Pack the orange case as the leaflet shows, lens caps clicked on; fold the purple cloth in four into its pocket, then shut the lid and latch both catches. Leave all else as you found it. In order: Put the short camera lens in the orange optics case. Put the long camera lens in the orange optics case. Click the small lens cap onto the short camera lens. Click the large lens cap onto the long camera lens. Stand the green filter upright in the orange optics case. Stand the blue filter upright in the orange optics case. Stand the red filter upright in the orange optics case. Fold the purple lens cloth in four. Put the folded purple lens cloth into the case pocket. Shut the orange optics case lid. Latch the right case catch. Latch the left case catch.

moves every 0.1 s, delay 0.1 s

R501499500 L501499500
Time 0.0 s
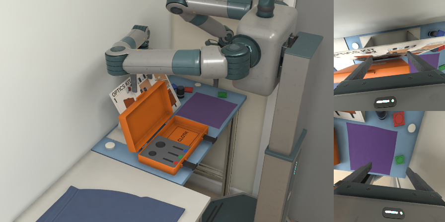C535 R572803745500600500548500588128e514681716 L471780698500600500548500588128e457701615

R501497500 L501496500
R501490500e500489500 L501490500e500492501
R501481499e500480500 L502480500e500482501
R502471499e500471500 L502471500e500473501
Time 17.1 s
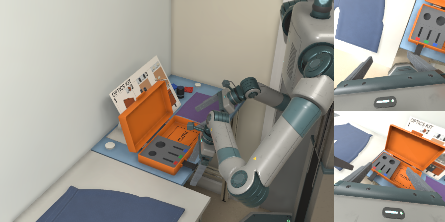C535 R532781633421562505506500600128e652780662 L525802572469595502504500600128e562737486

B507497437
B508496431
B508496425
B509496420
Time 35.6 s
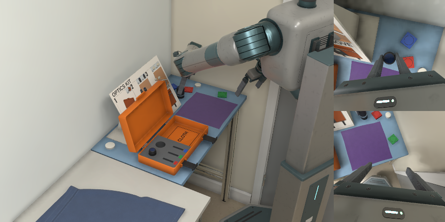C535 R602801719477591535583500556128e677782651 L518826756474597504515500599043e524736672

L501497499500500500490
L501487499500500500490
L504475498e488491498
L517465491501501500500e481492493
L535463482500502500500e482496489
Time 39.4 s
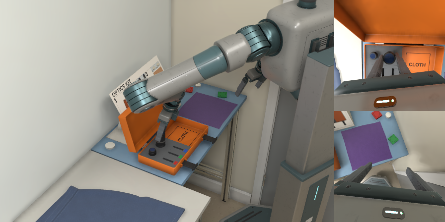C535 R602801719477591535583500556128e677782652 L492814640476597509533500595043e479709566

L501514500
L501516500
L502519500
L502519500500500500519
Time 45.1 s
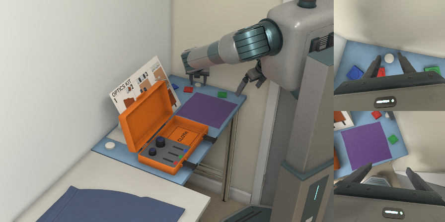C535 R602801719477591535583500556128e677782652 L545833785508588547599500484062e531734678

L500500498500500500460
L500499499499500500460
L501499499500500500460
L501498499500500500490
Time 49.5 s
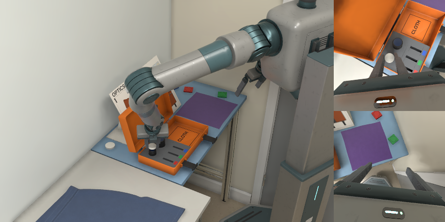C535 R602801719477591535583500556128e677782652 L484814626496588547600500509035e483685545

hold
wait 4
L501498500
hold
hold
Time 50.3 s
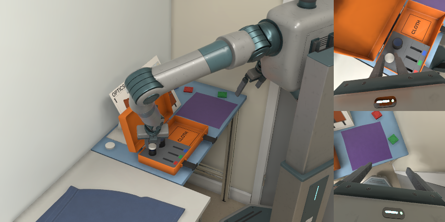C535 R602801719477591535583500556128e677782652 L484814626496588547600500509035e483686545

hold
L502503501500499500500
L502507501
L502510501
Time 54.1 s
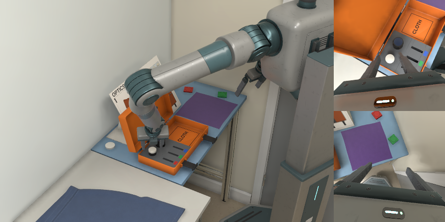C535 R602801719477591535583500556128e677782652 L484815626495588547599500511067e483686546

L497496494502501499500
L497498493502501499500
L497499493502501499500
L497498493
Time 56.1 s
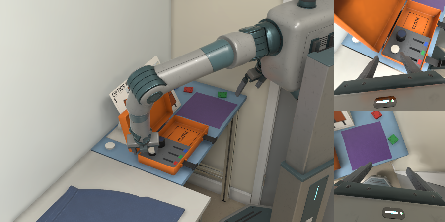C535 R602801719477591535583500556128e677782652 L477814614503584554600494504079e486682541

L474506483505505499500
L459508486506508500509
L444508496506510502500e483519533
Re502500502 L435508508506511504500e483526537
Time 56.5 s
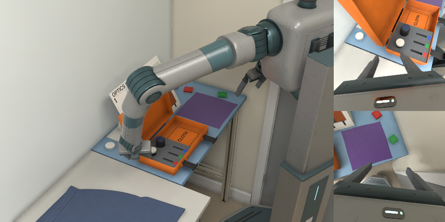C535 R602801719477591535583500556128e677782652 L469816609507581559600492499079e484683543

L434506521505511505500e485532538
L435505529505512505500e486537544
L439505537505512505500
L446504541506513503500
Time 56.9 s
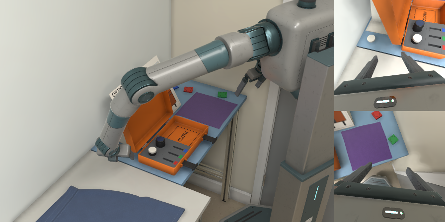C535 R602801719477591535583500556128e678782653 L449819613512577563599496486088e479691555

L460503547506513502500
L474502552506512500500
L490501555504509500500
L502502554
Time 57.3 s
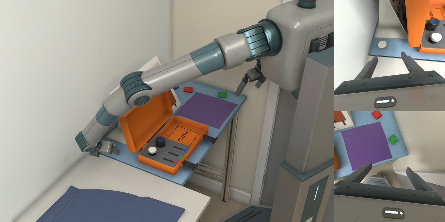C535 R602801719477591535583500556128e678782652 L434820626519573565596500472088e476705573

L510502552
L514502550
L513501539
L509500524
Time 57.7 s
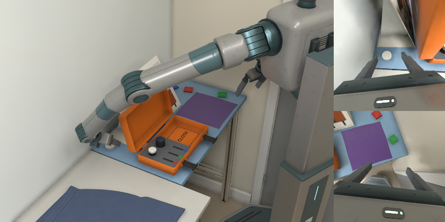C535 R602801719477591535583500556128e678782652 L435821642523572566595500468088e475709582

hold
hold
hold
hold
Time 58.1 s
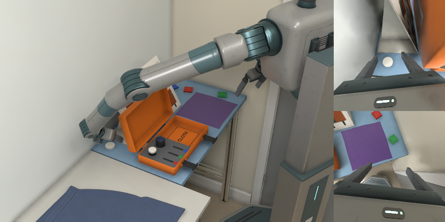C535 R602801719477591535583500556128e678782652 L437822649522572566595500468088e474709584

hold
hold
L501498501
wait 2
L502498500500501500500
hold
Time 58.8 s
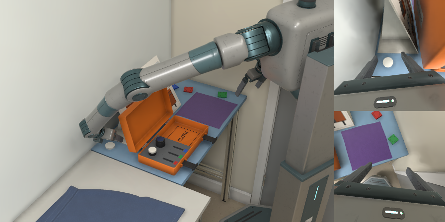C535 R602801719477591535583500556128e678782652 L437822649522572566595500468088e474709584

hold
hold
L502512500
L502525500
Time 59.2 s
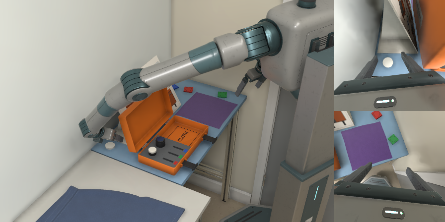C535 R602801719477591535583500556128e678782652 L437822649523572565594500467088e474709585

L502532500
L501528500
L501518500
hold
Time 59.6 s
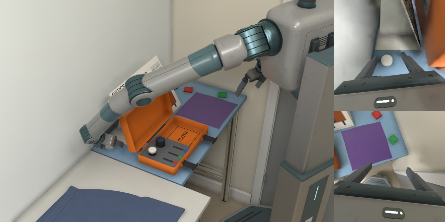C535 R602801719477591535583500556128e678782652 L437831649523572565594500467088e477718590

hold
L502499499501499500460
L501498500500499500460
L501498500500500500460
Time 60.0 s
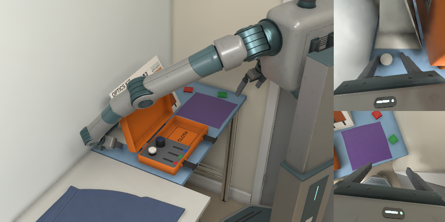C535 R602801719477591535583500556128e678782652 L437832649523572566594500467064e479721592

L501498500500500500460
L502497500500500500490
L502486500500500500490
L501475497500500501490
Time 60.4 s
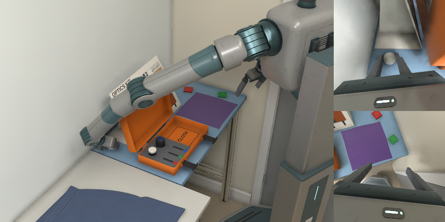C535 R602801719477591535583500556128e678782652 L437832649523572566594500467044e479721592

L495469481e489469479
L491470462e493475475
L489476445500499500500e497485472
L491481437500498499500e502489468
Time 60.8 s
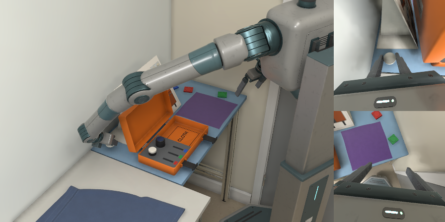C535 R602801719477591535583500556128e678782652 L435824643522572566595500467044e476713585

L501485437496495500500e500474459
L512486442492492500500
L526487450489489500500
L538486457488486500500
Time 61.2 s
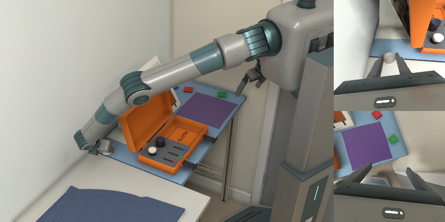C535 R602801719477591535583500556128e678782652 L435820624519575564596499473044e476705573

L547485462488484499500
L555484466489482500500
L560483472490481500500
L563483482493479500500
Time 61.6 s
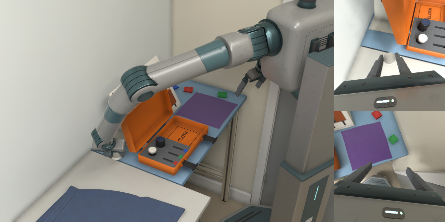C535 R602801719477591535583500556128e678782653 L448816612508583555600497491044e479688554

L564483494496478500500
L561485509499478501500
L558487522501479502500
L552490535504480503500
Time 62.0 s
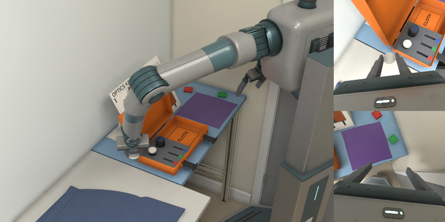C535 R602801719477591535583500556128e678782653 L467812610495586551599497514044e487680539

L547491547506481504500
L541492556510481504500e478518537
L539492561512482505500e472525553
L538493562514482506500e476538551
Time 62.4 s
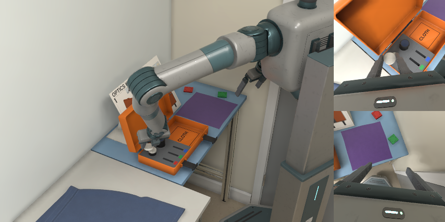C535 R602801719477591535583500556128e678782653 L482810624480582554594500534044e486683541

L537495561515483506500
L533500549512485505500
L526503535
L515504518
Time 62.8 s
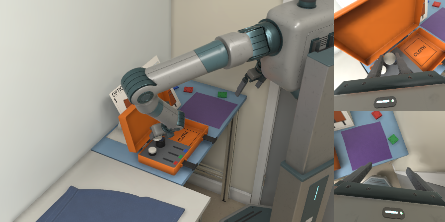C535 R602801719477591535583500556128e678782653 L490809639468574559588500548044e479692555

hold
L502501501501500501500
hold
hold
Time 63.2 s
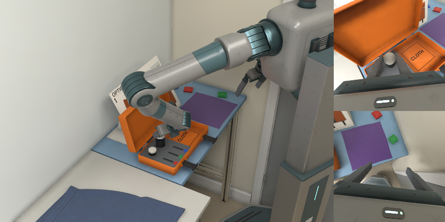C535 R602801719477591535583500556128e678782652 L492810642465572560586499551044e478698560

hold
hold
L501497499496499500500
L502496499493500500500
L502498499493500499500
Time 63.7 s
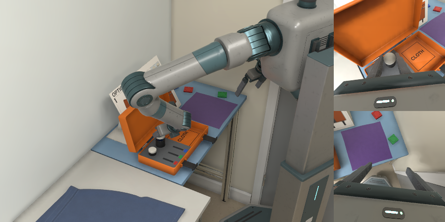C535 R602801719477591535583500556128e678782653 L492810642465573559586500551044e478698560

L502502500
L502504499
hold
hold
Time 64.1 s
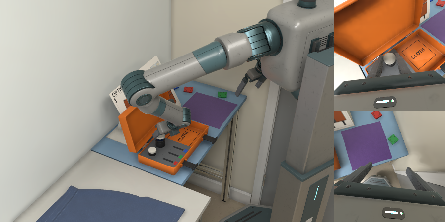C535 R602801719477591535583500556128e678782653 L492811642465576555586502551044e478698561

L501500500
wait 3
L502502500
L502505499500499501500
L502508499
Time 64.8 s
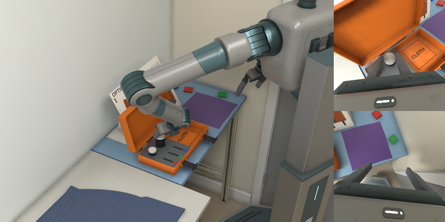C535 R602801719477591535583500556128e678782653 L492811642465576555586502551044e478698562

L502510499
L501510500
L501510500
L501509500
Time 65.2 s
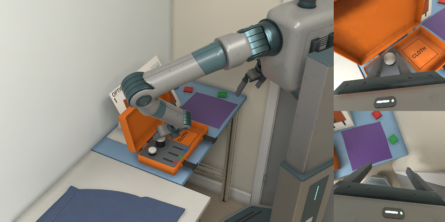C535 R602801719477591535583500556128e678782653 L492815642464576555586503552044e477701563

L501509500
L501508499
L501507500
L501502500
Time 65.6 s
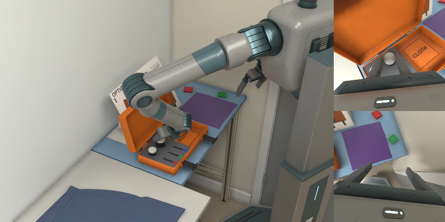C535 R602801719477591535583500556128e678782653 L492816642464575556585503552044e478702564

L501497500
L501492500
L502488500
L502487500
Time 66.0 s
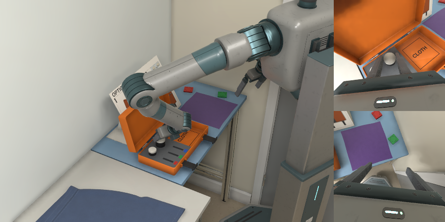C535 R602802719477591535583500556128e678782653 L492816642464576555586503552044e478702564

hold
hold
hold
hold
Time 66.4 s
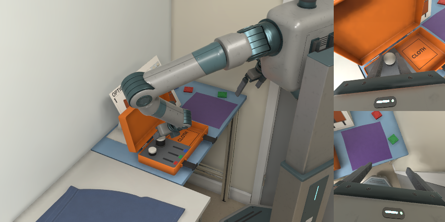C535 R602801719477591535583500556128e678782652 L493813642464576555586503552044e478700562

R501500500500500500460 L501505500
R501500500500500500460 L501511500500500500522
R502499500500500500460 L502511500
R502499500500500500460
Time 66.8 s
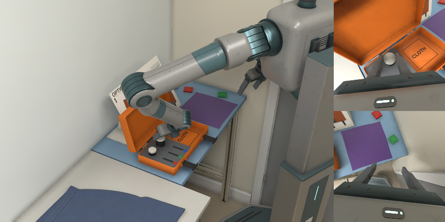C535 R602801719477591535583500556088e678782653 L492814642464576555586503552056e478701563

R501499500500500500460
R501500499500500501481 L501498499
L501488499
L503478502500501500500
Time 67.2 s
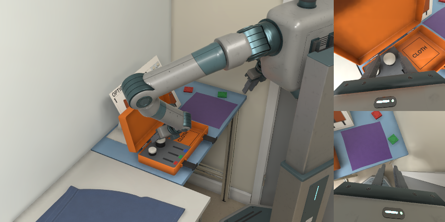C535 R602801719477591535583500556030e678782653 L492816642465576555586503552066e478702564

R502499500 L514474518502505501500
L527477536503509501500
L538487552504512502500
L543495560504513502500
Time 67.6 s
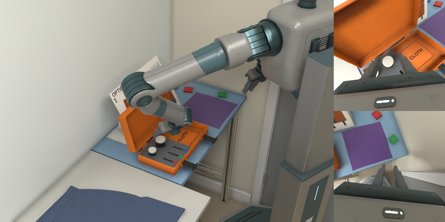C535 R602801719476591535583500556030e678782652 L495810645466575557587503548066e478700563

L546501563504513501500
L547503563504513501500e498534555
R501499499 L547504563504513501500e500532558
L547504563504513501500e502530560
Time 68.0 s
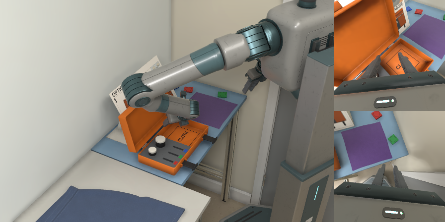C535 R602801719476591535583500556030e678782652 L508810664474572564593502536066e476710576

L547505563504513501500e505528560
L547505562504512500503e508527560
L548505562504512500500e510525560
L548505562504512500500e512523560
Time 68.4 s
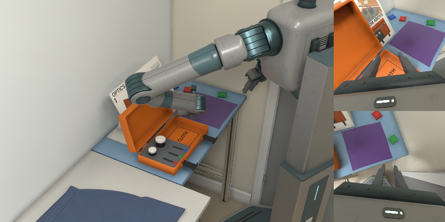C535 R602801719476591535583500556030e678782652 L522811684482569570597502523069e477719595

L548505562504513500500e515520559
L547505562504513500500e517517559
L547505562504513500500e519515558
L547505562503513500500e521514558
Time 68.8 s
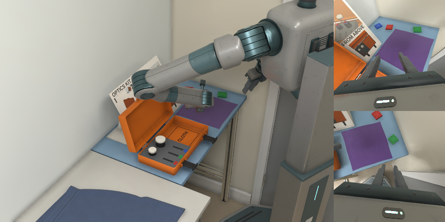C535 R602801719476591535583500556030e678782652 L536813703492566575599501510069e481726613

L548505562503513500500e523512557
L547505562503512500500e525510556
L547505561504512500500e527509555
L548505561504512499500e529508553
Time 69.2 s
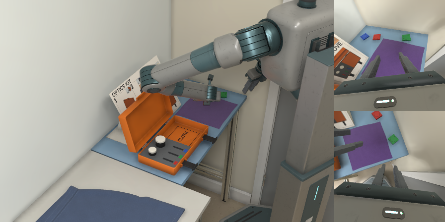C535 R602801719476591535583500556030e678782652 L550816723502563577600501497069e488730631

L548504561504513499500e531507551
L548504561504513499503e533505550
L547504561504513499500e536505549
L545504557503512499500e536504545
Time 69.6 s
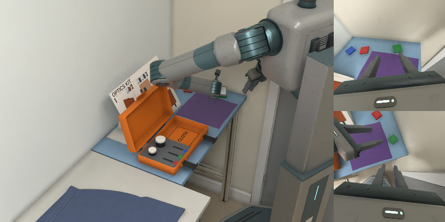C535 R602801719476591535583500556030e678782652 L565817742513560579599501483072e497732647

L533503542e528503532
L520501523501505499500e517502519
L508500508
hold
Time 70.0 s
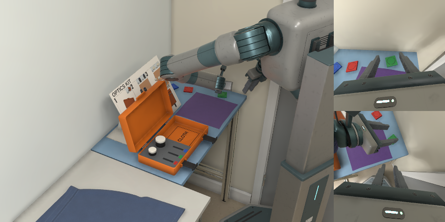C535 R602801719476591535583500556030e678782652 L576819757522558579596500473072e507734659

hold
hold
hold
hold
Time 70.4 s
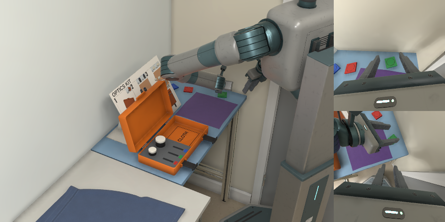C535 R602801719476591535583500556030e678782652 L577819758523557579596500472072e507734659

hold
hold
L500500498
hold
hold
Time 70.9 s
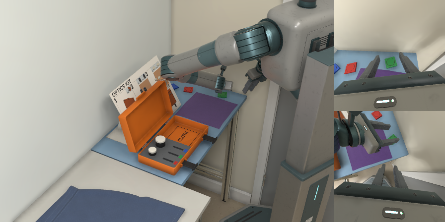C535 R602801719476591535583500556030e678782652 L577819758523557579596500472072e507734659

hold
L500517497500501501500
L499532496500502501500
L500540496
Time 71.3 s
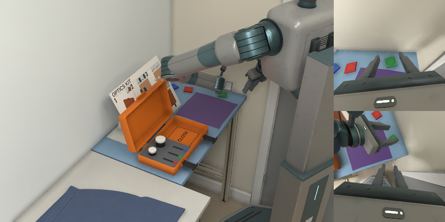C535 R602801719476591535583500556030e678782652 L576821757523557579596500472072e507734659

L500533497e516524490
L501521498e511515495
Le506507498
L500504499
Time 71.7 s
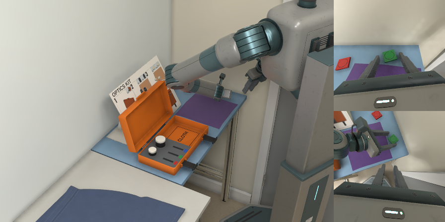C535 R602801719476591535583500556030e678782652 L576831757524557578596500471072e512742655

L500501500500500500460
L500500500500500500460
L500499499500500500460
L500499499500500500490
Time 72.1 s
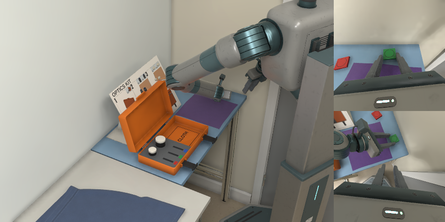C535 R602801719476591535583500556030e678782652 L576832757524557578596500471049e512743655

L500497499500500500490
L500487500500500500490
L500474498499500500500
L496463489493501502500e475452522
L490459475486502504500e469428533
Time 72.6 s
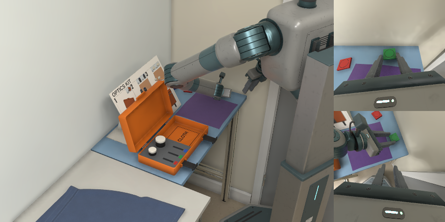C535 R602801719476591535583500556030e678782652 L576828756524558578596500471049e511741655

L481464458481503507500e466413535
L473473444477503508500e468412528
L467482434476503509500e469425512
L464487430476503508500e470442496
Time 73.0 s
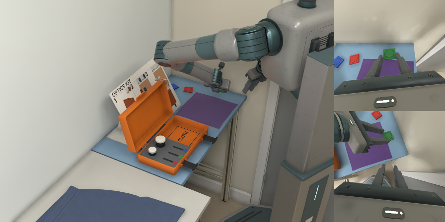C535 R602801719476591535583500556030e678782652 L571817745522572566595500468049e501719664

L464490428477503508500e470458483
L465492428478503508500e470469475
L466493428479503508500e471477470
L466493428479503508500e473483467
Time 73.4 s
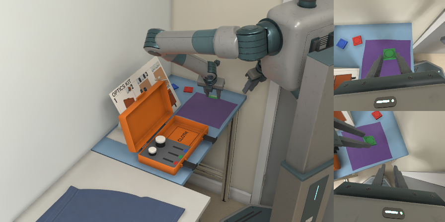C535 R602801719476591535583500556030e678782652 L559814724516587547594501466049e491704660

L466493428479503508500e474489462
L466492428479503508500e476493460
L466492427479503508500e479491464
L466492427479503508500e481493464
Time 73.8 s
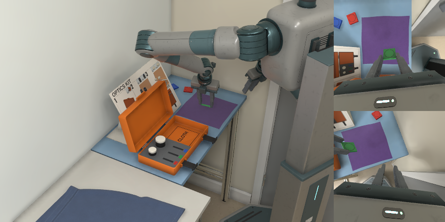C535 R602801719476591535583500556030e678782652 L548812702510596527593501463049e483700649

L465492427479503508500e483489468
L465491427479503508500e485493466
L465491428479503509500e486492469
L465490428479503509500e488497467
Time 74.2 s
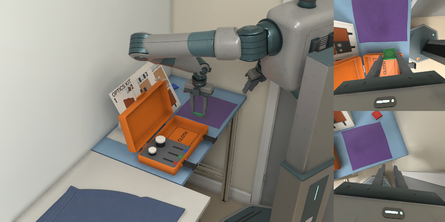C535 R602801719476591535583500556030e678782652 L537810680502600506592500460049e477698638

L465490428479503510500e490498470
L464489428479503510500e491498470
L464489428479503510500e492503466
L464490429479503510500e493504467
